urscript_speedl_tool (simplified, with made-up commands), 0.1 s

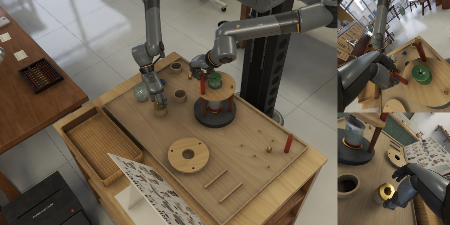R -139 1073 1013, 0 100 -2, 36 -2 -93, 71, tips 17 3 124, 28 91 125, 6 90 125, -13 40 67. L 54 895 949, 0 100 3, 77 2 -64, 11, tips 17 -33 123, 25 -61 125, 6 -59 124, -14 -43 56. Base. Camera 1173, -7 75 65, 100 9 0

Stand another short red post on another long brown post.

right: speedl(in_tool([0.000, 0.000, 0.000, 0.00, 0.00, 0.00]), a=5)
right: rq_move(65)
right: set_thumb([0.000, 0.000, 0.000])
right: set_index([0.000, 0.000, 0.000])
right: set_middle([0.000, 0.000, 0.000])
right: set_ring([0.000, 0.000, 0.000])
left: speedl(in_tool([0.000, 0.000, 0.000, 0.00, 0.00, 0.00]), a=5)
left: rq_move(255)
left: set_thumb([-0.014, 0.091, 0.027])
left: set_index([0.005, -0.047, 0.016])
left: set_middle([0.000, -0.031, 0.016])
left: set_ring([0.000, 0.000, 0.000])
set_base([0.000, 0.000, 0.00])
